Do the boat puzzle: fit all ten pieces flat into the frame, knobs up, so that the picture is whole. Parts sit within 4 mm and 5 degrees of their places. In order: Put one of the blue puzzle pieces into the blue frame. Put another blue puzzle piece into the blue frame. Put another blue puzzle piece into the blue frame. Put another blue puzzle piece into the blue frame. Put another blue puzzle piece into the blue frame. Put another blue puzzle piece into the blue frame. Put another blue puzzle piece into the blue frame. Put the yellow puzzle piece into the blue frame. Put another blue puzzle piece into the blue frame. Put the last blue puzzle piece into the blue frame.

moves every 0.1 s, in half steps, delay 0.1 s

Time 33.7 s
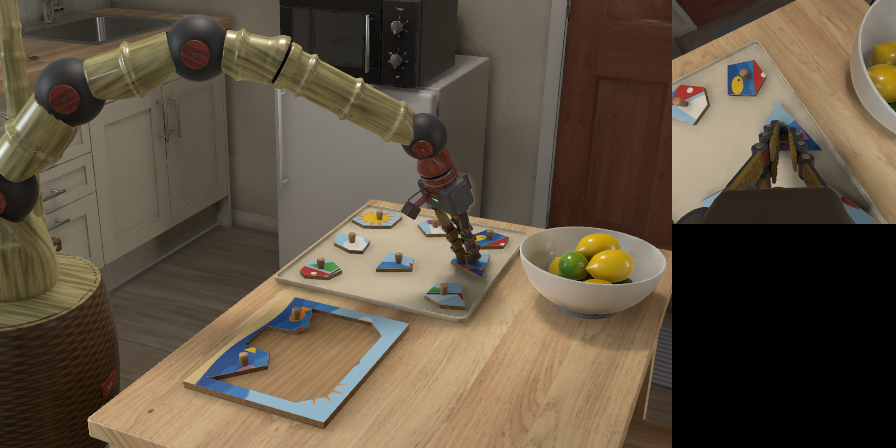C523 R566676639538589524555500416013e441574616

R469454468500528500500
R454462452500534500500
R439476436499536502500
R429488425499538502500
R422496417499538502500
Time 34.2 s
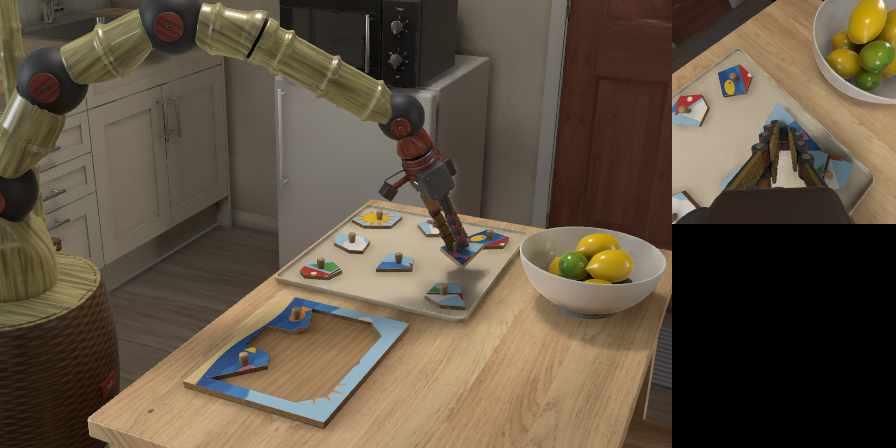C523 R557667630543589515533500406013e431562615

R419498413499538502500
R417498413499538502500
R417496413499538502500
R416498412499538502500
R418496411499538502500
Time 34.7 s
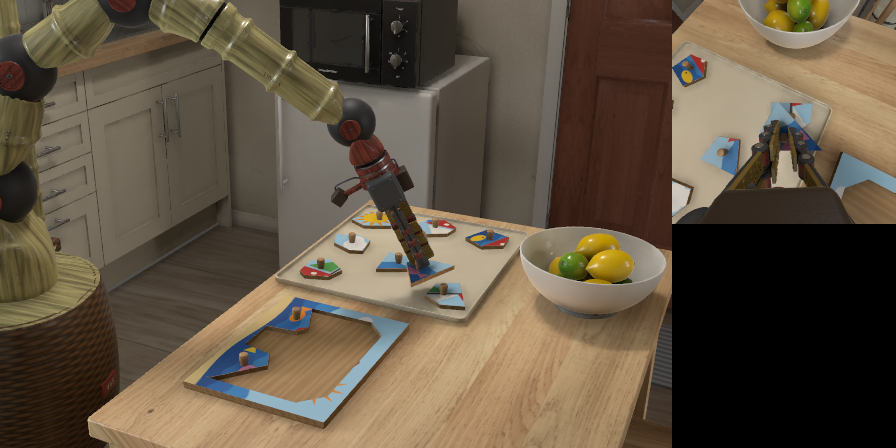C523 R537667609545589501501501400013e415550610

R418498411499540502500
R420498412497540501500
R417498413497538501500
R418496411499538502500
R416496410499540502500
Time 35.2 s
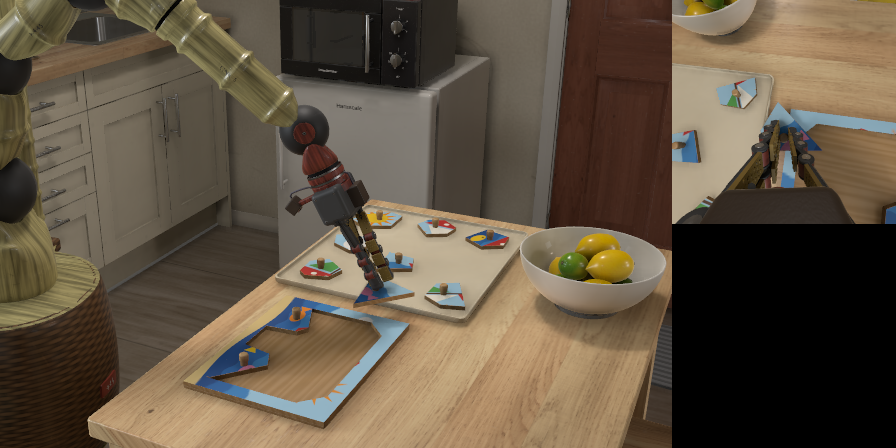C523 R517667588543589486469501405013e402544606

R419498409499540502500
R418498411499538502500
R418496411499538502500
R418496411499540502500
R418498411498540504500
